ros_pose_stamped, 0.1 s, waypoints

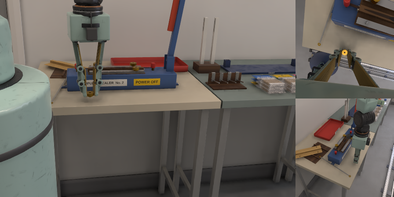R 498 -225 48, 0 0 -100, 14 -99 0, 23. Base. Camera -530 -194 408, 91 -20 -36, -20 -98 4
pose: {position: {x: 0.4982, y: -0.2255, z: 0.0478}, orientation: {x: 0.997, y: 0.072, z: 0.002, w: 0.002}}
gripper: {position: 0.0230}
base: {forward: 0.0000, left: 0.0000, turn_left: 0.000}

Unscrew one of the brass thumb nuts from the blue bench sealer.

pose: {position: {x: 0.4962, y: -0.2239, z: 0.0290}, orientation: {x: 0.999, y: 0.050, z: -0.001, w: -0.001}}
gripper: {position: 0.0363}
base: {forward: 0.0000, left: -0.0002, turn_left: -0.001}
